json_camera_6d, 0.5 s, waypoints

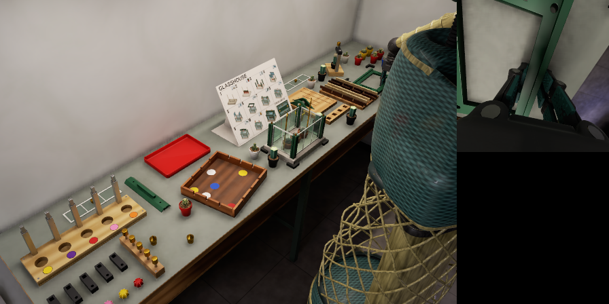R 922 -404 2304, 1 79 62, 74 41 -53, 29. Base. Camera 1134, 0 -79 -62
{"arm": {"position": [0.922, -0.404, 2.304], "rotation": [0.669, -0.466, 0.579, 0.744, 0.407, -0.530], "gripper": 0.029}, "base": [0.000, 0.000, 0.000]}

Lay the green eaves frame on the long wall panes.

{"arm": {"position": [0.923, -0.422, 2.290], "rotation": [0.669, -0.467, 0.579, 0.744, 0.407, -0.530], "gripper": 0.000}, "base": [0.000, 0.000, 0.000]}
